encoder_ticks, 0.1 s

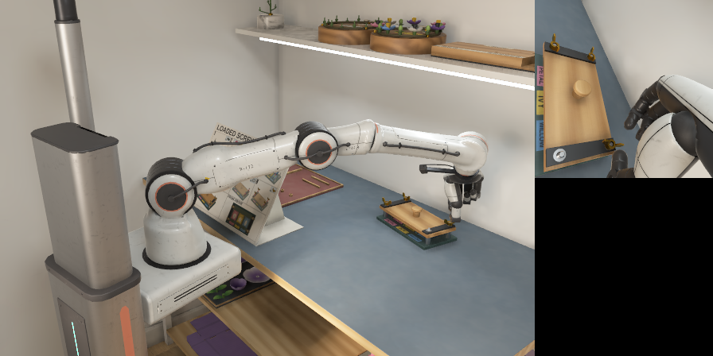R joints 39 70 31 17 74 -103, 777 -407 84, 7 -6 -100, 88 48 3, 21, tips 24 37 155, 24 96 157, 9 61 105, -14 57 94, -30 56 85. Torso joints 533. Base. Camera -638 -951 799, 68 62 -38, 67 -74 -1
2487,2848,2400,2246,2893,877,21,24,37,155,24,96,157,9,61,105,-14,57,94,-30,56,85,533,0,0,2048

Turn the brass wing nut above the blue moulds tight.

2488,2849,2399,2245,2893,878,19,24,40,155,24,94,157,9,61,105,-14,57,93,-30,56,85,533,0,0,2048
